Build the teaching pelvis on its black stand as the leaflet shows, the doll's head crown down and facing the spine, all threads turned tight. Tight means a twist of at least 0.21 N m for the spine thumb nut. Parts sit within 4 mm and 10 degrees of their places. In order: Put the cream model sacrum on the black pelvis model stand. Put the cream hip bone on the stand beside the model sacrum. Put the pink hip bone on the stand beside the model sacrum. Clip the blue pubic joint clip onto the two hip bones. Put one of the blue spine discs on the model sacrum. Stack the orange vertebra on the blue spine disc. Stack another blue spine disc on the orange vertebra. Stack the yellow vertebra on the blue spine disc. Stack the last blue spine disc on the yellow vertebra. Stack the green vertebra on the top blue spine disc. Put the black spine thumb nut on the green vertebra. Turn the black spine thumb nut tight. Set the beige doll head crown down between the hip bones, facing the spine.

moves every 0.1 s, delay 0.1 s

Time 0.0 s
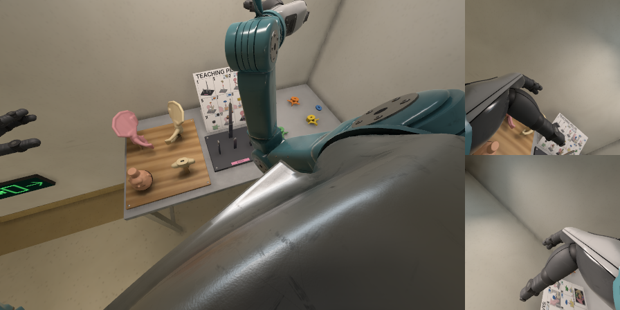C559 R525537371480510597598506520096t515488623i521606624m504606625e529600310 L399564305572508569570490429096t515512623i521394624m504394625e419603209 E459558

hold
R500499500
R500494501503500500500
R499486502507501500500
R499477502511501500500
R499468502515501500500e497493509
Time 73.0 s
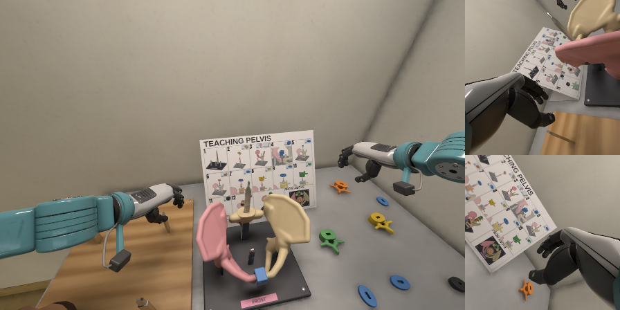C535 R590582344508594532465473589040t515519625i524574626m507574625e635547247 L459597322505595532443529423032t515477625i523430626m507430625e377547256 E490535

hold
hold
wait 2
E499505
E494524
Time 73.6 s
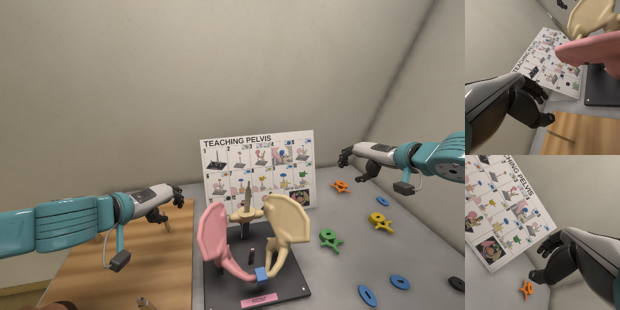C535 R590582344508594532465473589040t515519625i524574626m507574625e635547247 L459597322505595532443529423032t515477625i523430626m507430625e377547256 E490535

E487551
E482571
E482572
E488551
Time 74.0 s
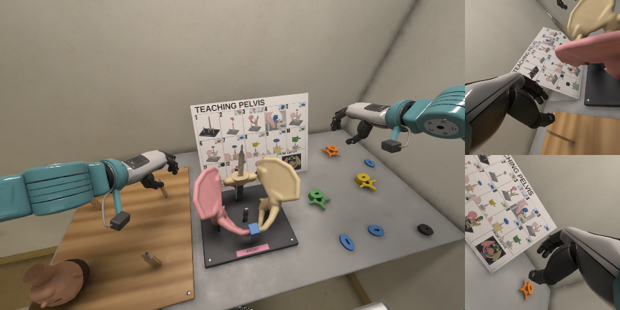C548 R583577351507594532460473587040t515519625i524574626m507574625e634542256 L454592321504594533447529420032t515477625i523430626m507430625e376542251 E487547

hold
hold
hold
hold
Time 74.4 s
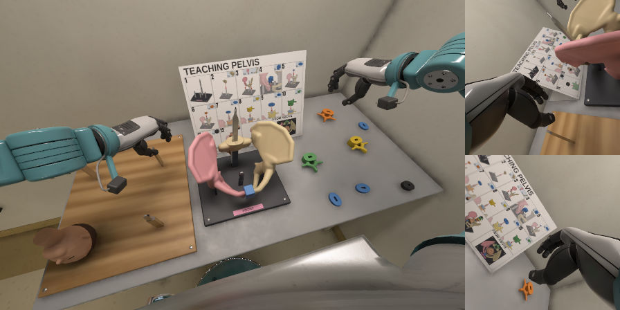C555 R580575355506594533457473586040t515519625i524574626m507574625e633540261 L451590321503594533450529419032t515477625i523430626m507430625e376540249 E485555

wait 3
Rt500498501i499504501m500497499
Rt500489501i498514501m499484489
Rt500478500i496523500m499473471
Rt500473498i493524498m499476461
Rt500479497i494518497m501486466
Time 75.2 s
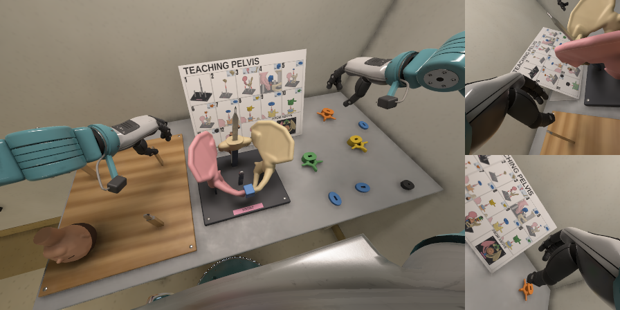C555 R580575355506594533457473586049t515509626i522587627m505557612e633540262 L451590321503594533450529419032t515477625i523430626m507430625e376540249 E485555

Rm501498481
Ri498503499m501498492
Rm500499494
Rm500499496
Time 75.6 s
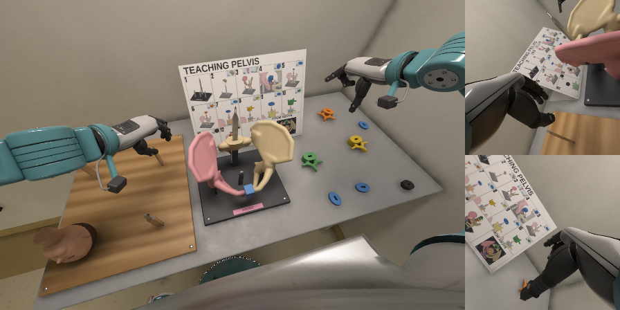C555 R580575355506594533457473586072t515488623i516605624m506544578e633540262 L451590321503594533450529419032t515477625i523430626m507430625e376540249 E485555

hold
hold
R504504501499503501500t500504501i500499500
R509508503498507502500t500512502i500494502
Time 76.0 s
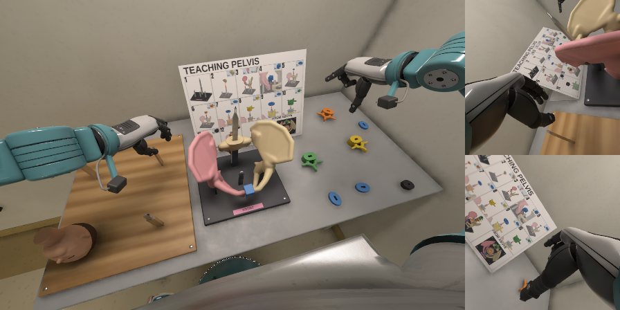C555 R580575355506594533457473586072t515488623i515605624m506543575e633540262 L451590321503594533450529419032t515477625i523430626m507430625e376540249 E485555

R514513505497512503500t500515501i500489502
R518516506496515503500t500515496i500485498
R520518506496517504500t500512491
R520518507497517505500t501512483i500491490
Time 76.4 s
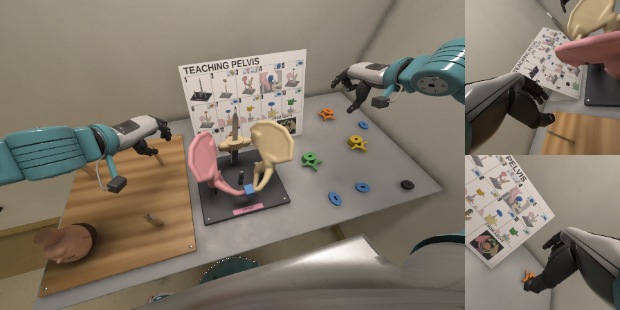C555 R585580356507596527473475593050t515503624i515593626m506543575e633540262 L451590321503594533450529419032t515477625i523430626m507430625e376540249 E485555

R521519507497518505500t501509486i501490484
R521519507497518505500t500504492i501491486
R521519507497517505500t500503497i500497493
R521519506498517506500t500501499i499501500
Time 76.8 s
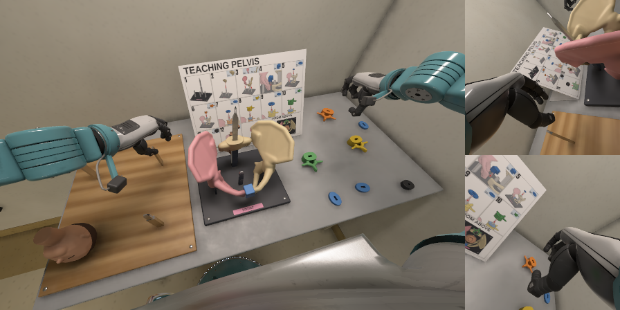C555 R594588359505598521500479598031t516516608i516578610m506543575e632540264 L451590321502594533450529419032t515477625i523430626m507430625e376540249 E485555

R521519506498517506500t500504499i500498501m500500498
R521518506498517506500t500501499i500499499m500500499
R521519506499518505500t500504499i501496498m500500498
R521519506500518506500t500499500i500501500m500500501
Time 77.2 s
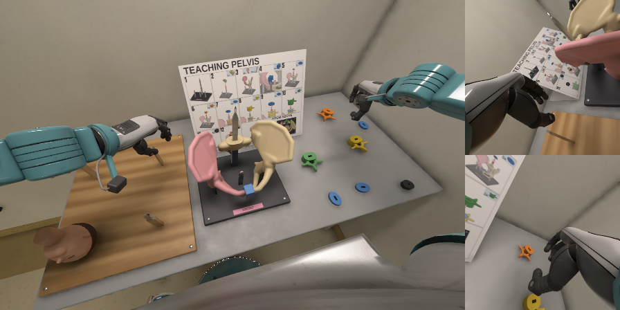C555 R603596361501599517526483595027t516518607i516577609m506544573e631539266 L451590321502594533450529419032t515477625i523430626m507430625e376540249 E485555

R521518506500517506500i500500499
R522518506500517506500
R521518506501517506500i500500499
R521517507501518506500
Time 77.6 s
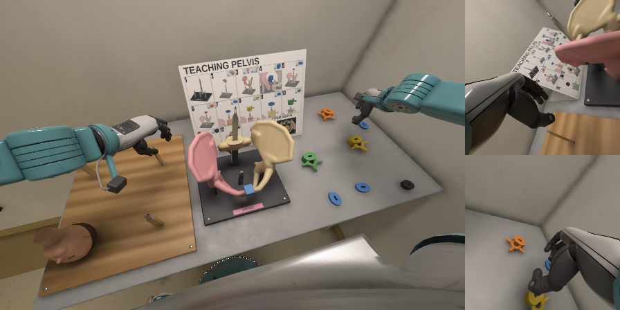C555 R611603363497599517548487587027t516518606i516577608m506543574e630540270 L451590321502594533450529419032t515477625i523430626m507430625e376540249 E485555

R521517506501518506500
R521517506502517505500
R522517506502517505500
R522515506503517505500
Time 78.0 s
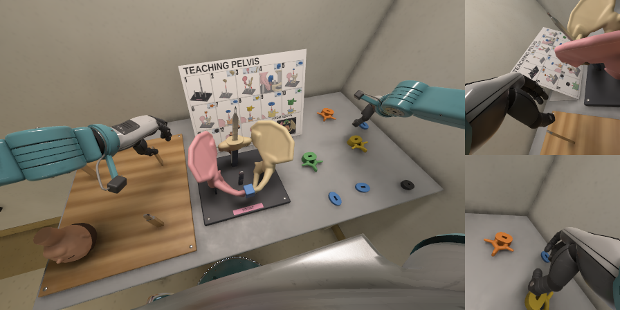C555 R621612366493598520572491568028t516517606i516577607m506543574e628540275 L451590321502594533450529419032t515477625i523430626m507430625e376540249 E485555

R521514506503518505500e493500514
R521514506503518505500e492501515
R521511507504517505500e492501515
R522510506504517504500e493504511
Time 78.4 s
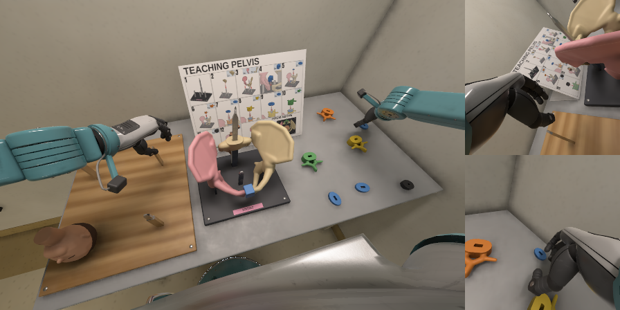C555 R630618370491596527588495547028t516517606i516577607m506543574e625541280 L451590321502594533450529419032t515477625i523430626m507430625e376540249 E485555

R521506507505517504500e493504511
R520507506504516504500e492503511
R515504506503511502500
R510503504502508501500
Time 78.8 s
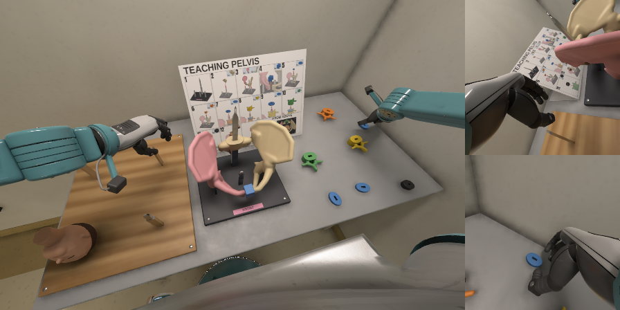C555 R639621372492593535597499524028t516517606i516577607m506543574e622542285 L451590321502594533450529419032t515477625i523430626m507430625e376540249 E485555

hold
hold
R500500500
hold
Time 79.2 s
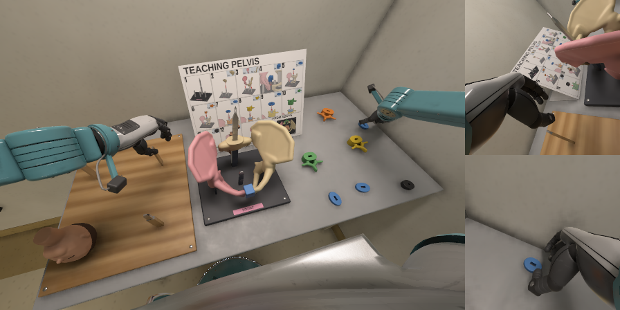C555 R642622373494593537599500517028t516517606i516577607m506543574e621543287 L451590321502594533450529419032t515477625i523430626m507430625e376540249 E485555

R500501500
R500505502
R500511504
R499517505
R498519507500499500500
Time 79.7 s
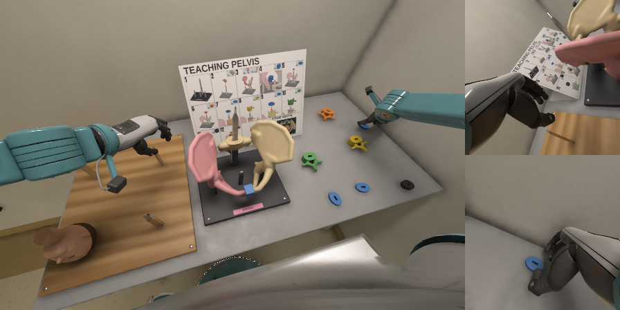C555 R642625375494593537599500517028t516517606i516577607m506543574e620544289 L451590321503594533450529419032t515477625i523430626m507430625e376540249 E485555

R499516506
R500511504
R500506502
hold
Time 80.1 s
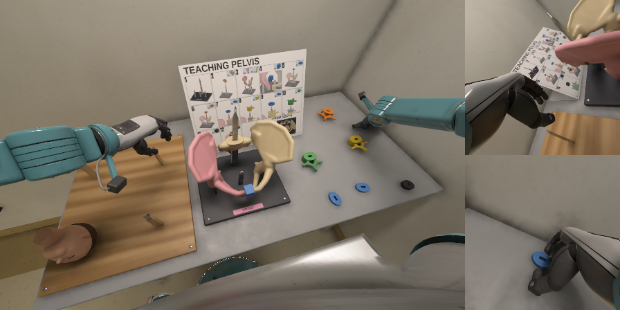C555 R642631377493593537598500518028t516517606i516577607m506543574e616548293 L451590321502595533450529419032t515477625i523430626m507430625e376540249 E485555

hold
Rt500503500i500498500
Rt500505500i500495500
hold
R500501500i500495500
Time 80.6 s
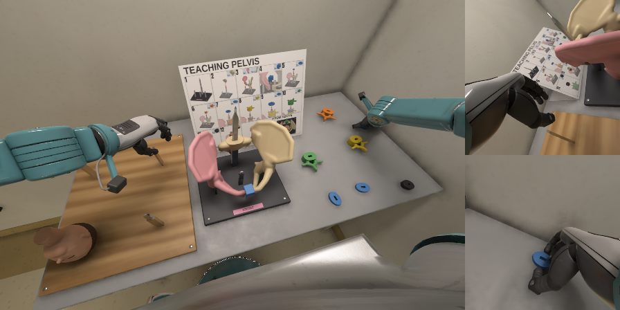C555 R642631377493593537598500518024t516520606i516574607m506543574e615548293 L451590321503594533450529419032t515477625i523430626m507430625e376540249 E485555

Rt500502500i500495500
hold
Rt500497500i501495500
Rt500499500i500499500
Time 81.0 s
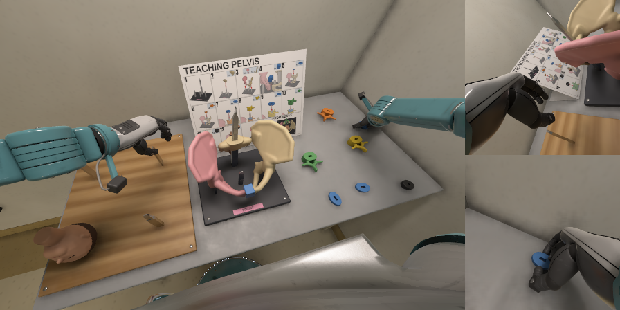C555 R642631377493593537598500518019t517522606i517568607m506543574e615548293 L451590321503594533450529419032t515477625i523430626m507430625e376540249 E485555

Rt500502499i500498499m500500498
Rt500504499m500500497
R500499500t500505499i501498499m500500497
R500491500t500502500i500498500m500500497
R500482501m500500497
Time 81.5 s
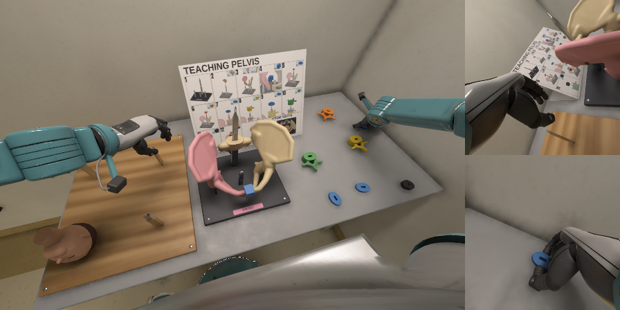C555 R642631377494593537598500518017t517524606i517568607m506544571e615548293 L451590321503595533450529419032t515477625i523430626m507430625e376540249 E485555

R501479500m500500497
R500482500
R500489500
hold
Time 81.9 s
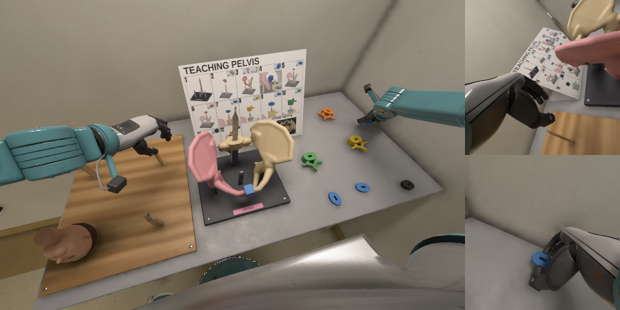C555 R642623377494593537598500518018t517524606i517568608m506544568e618545291 L451590321503594533450529419032t515477625i523430626m507430625e376540249 E485555

hold
hold
R496493498500498500500
R489486496500495500500
R478481491500491501500
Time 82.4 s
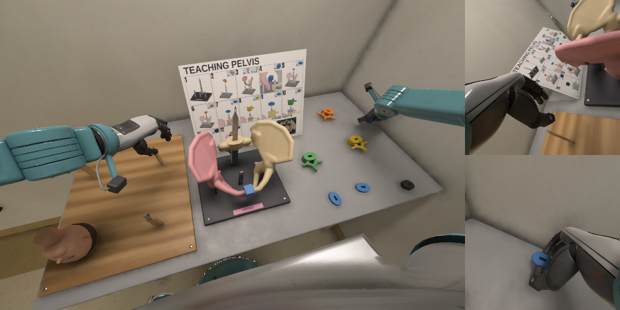C555 R641623377493593537598500518018t517524606i517568608m506544568e619544289 L451590321503595533450529419032t515477625i523430626m507430625e376540249 E485555

R468479487500488501500
R460478485500486500500
R456478484500485500500
R455478483500485501500
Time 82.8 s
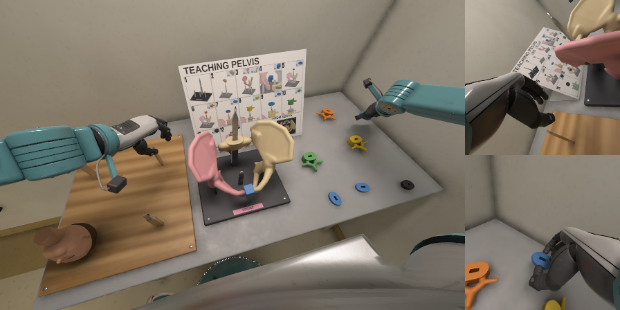C555 R628613372487593535594500534018t517524606i517568608m506544568e625541280 L451590321503594533450529419032t515477625i523430626m507430625e375540249 E485555

R455478483500485501500i501496499m500500499
R454478483500485501500t500502499i501495498
R454478483500485501500t500503499m500501498
R454478483500484501500m500501498
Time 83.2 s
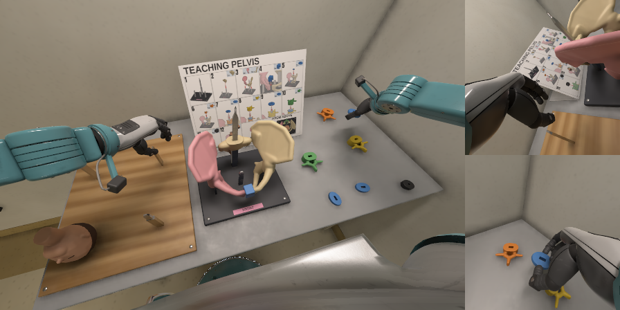C555 R608603365479592532584500554017t517524606i517568608m506544567e629540273 L451590321503595533450529419032t515477625i523430626m507430625e376540249 E485555

R454478483499484501500
R454479483499485501500m500500499
R454479483500485501500
R454479483500485501500
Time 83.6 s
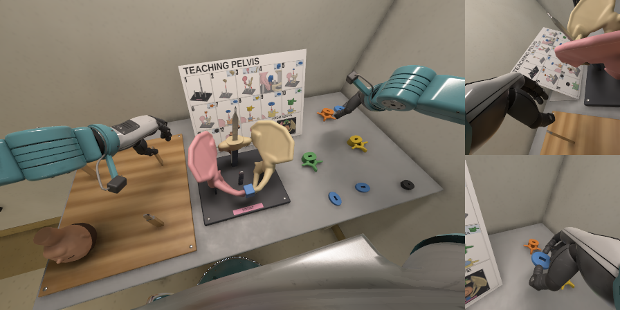C555 R588594357472592527570501571017t517524606i517568608m506545565e630539270 L451590321503595533450529419032t515477625i523430626m507430625e376540249 E485555

R454478483499485501500
R454478484499484500500t499502499
R454479484499484500500e494492515
R454479483500485501500t499501500i500496499e493489517
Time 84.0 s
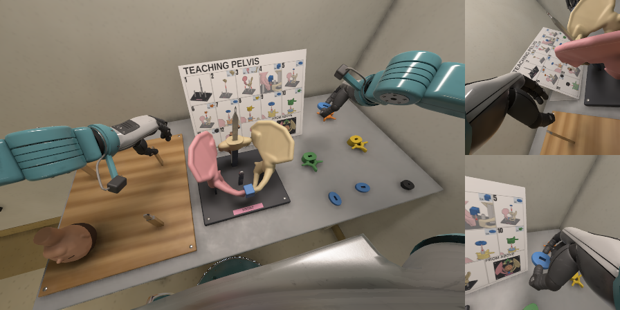C555 R568585350467592519552501585017t517524606i517568608m506544565e629538273 L451590321502594533450529419032t515477625i523430626m507430625e376540249 E485555

R454479483500485501500m500500501e491487519
R454479484499485501500m500500502
R454479484499485501500t500501499
R454479483500485501500
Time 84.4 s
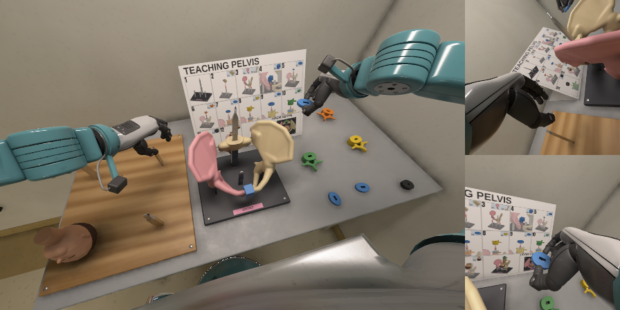C555 R548576343462592511532502595017t517524607i517568608m506544566e625533281 L451590321502595533450529419032t515477625i523430626m507430625e376540249 E485555

R454479483500484500500
R454479483499484500500e478480524 Le500501500
R453480484499484501500t500502499e475479523
R453480484500485501500e474479522
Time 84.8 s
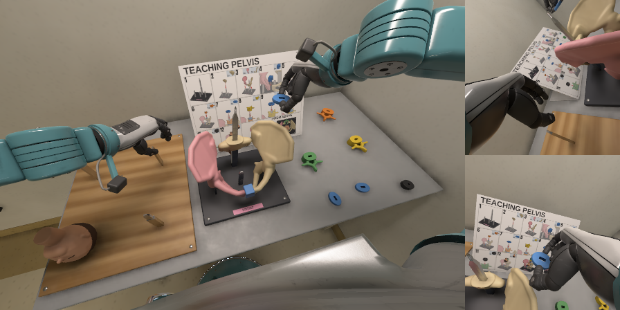C555 R528567335461592502510502600017t517524607i517568608m506544567e616526292 L451590321502594533450529419032t515477625i523430626m507430625e376540249 E485555

R454480484500485501500i501495498m500500499
R457483484500485501500t500503499
R463488487499486501500m500500498
R477498492499490501500
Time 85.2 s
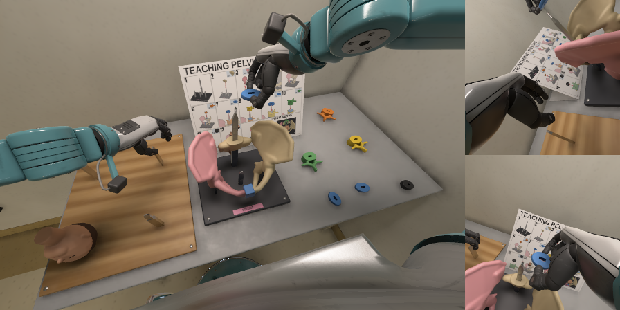C555 R511559329461592494490502599017t517524607i517568608m506544567e604518301 L451590321502595533450529419032t515477625i523430626m507430625e376540249 E485555

R490507497500494501500t500502499i501496499
R498508499500497500500
Rt500501499m500500501
Rm500500502
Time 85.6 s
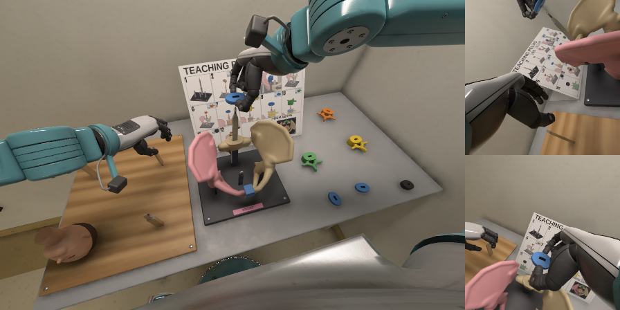C555 R502560326462592488477503597017t517524607i518568608m506544565e600518304 L451590321502595533450529419032t515477625i523430626m507430625e375540249 E485555

hold
R500501500m500500502
R500507499
R500513498501500500500
R500516499
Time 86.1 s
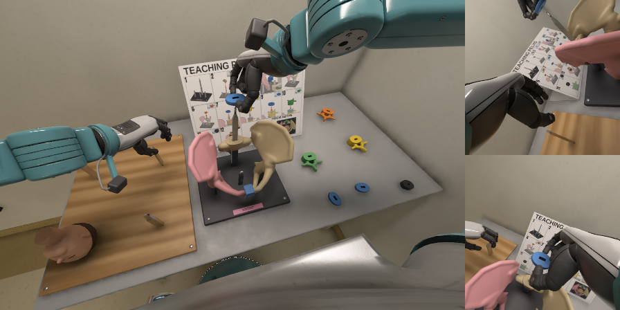C555 R502561326462592488476503597017t517524607i518568608m506544568e600518304 L451590321503594533450529419032t515477625i523430626m507430625e376540249 E485555

R500517500e500505502
R500518500e500504501
R500519500
R500523500
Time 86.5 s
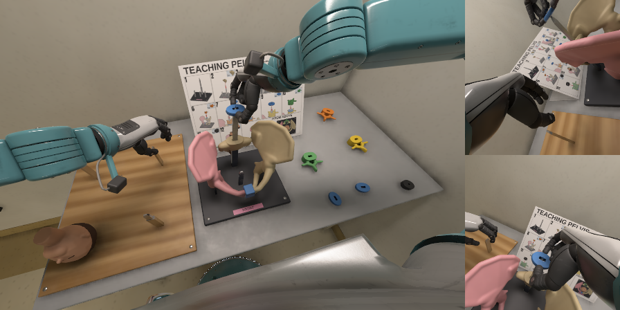C555 R502568325462592489477502597017t517524607i518568608m506544568e600521305 L451590321503595533450529419032t515477625i523430626m507430625e376540249 E485555

R500529500
R500532499
R500532499
R500530499
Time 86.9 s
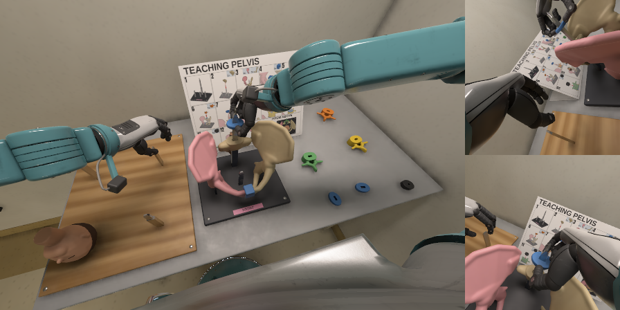C555 R502580326462592489477502597017t517524607i518568608m506544568e600527307 L451590321503595533450529419032t515477625i523430626m507430625e376540249 E485555

R500527499t500502499
R500520499m500500499e498509502
R500514499i500495498m500500498e498504502
R500507500
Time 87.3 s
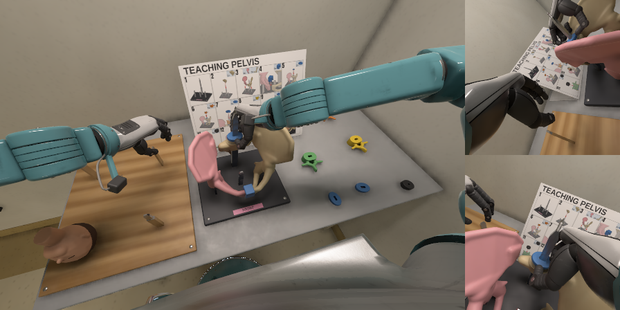C555 R502590325462592489477502597017t517524606i518568608m506544568e599533308 L451590321502595533450529419032t515477625i523430626m507430625e376540249 E485555

Rm500500498
hold
hold
Rt500501500i501496499
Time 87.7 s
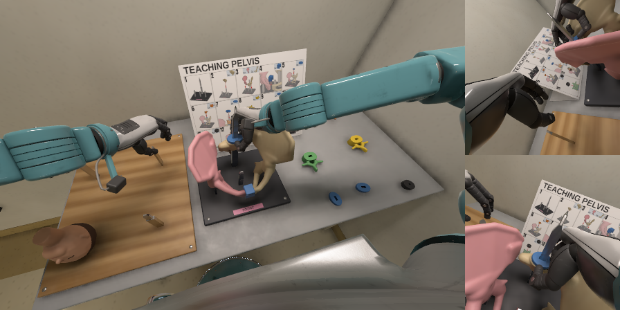C555 R502592325462592489476502597017t517524606i517568608m506544565e599533308 L451589321503594533450529419032t515477625i523430626m507430625e376540249 E485555

Ri500499500
Rt500499500i500501500
Rt500498500i500501500
Rt500498500i500502500
Rt500497500i500502500
Rt499495500i499506500m500500502
Rt499495500i499506500m500499505
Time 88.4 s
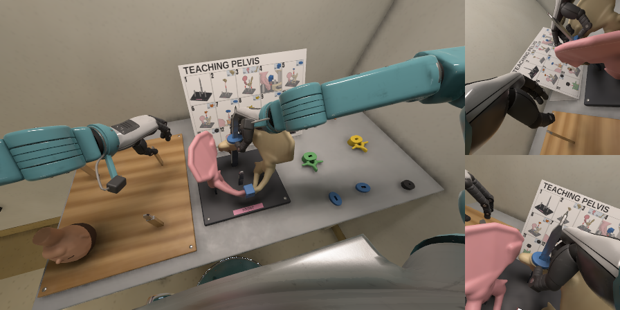C555 R502592325462592489477502597021t517522607i517571608m506544565e599533308 L451590321503595533450529419032t515477625i523430626m507430625e376540249 E485555

Rm500500506
Rm500500506
R501499500m500500504
R504492501m500500503
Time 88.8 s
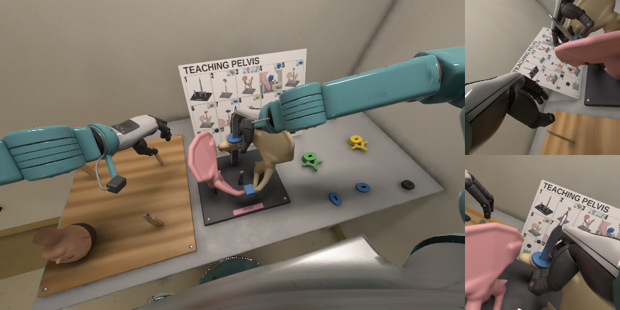C555 R502592325462592489477502597029t516517607i516577608m506544572e599533308 L451590321503594533450529419032t515477625i523430626m507430625e376540249 E485555

R507483502
R509470503502499498500m500500501
R513462503504498495500
R522464507506498493500
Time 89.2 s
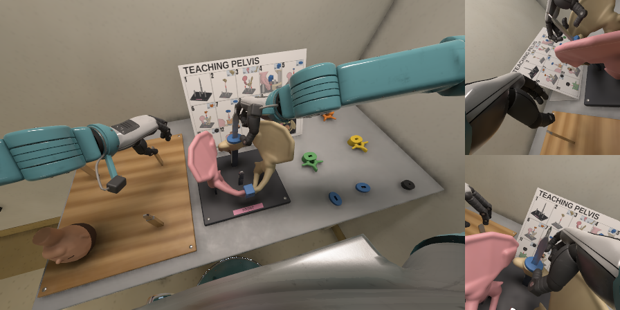C555 R506583326464593490476500597029t516517607i516577608m506544574e602530306 L451590321503594533450529419032t515477625i523430626m507430625e375540249 E485555

R533472512507498491500e522485480
R542482516508497490500e527493475
R547491518508497490500e530503473
R549498519508498491500e530511471
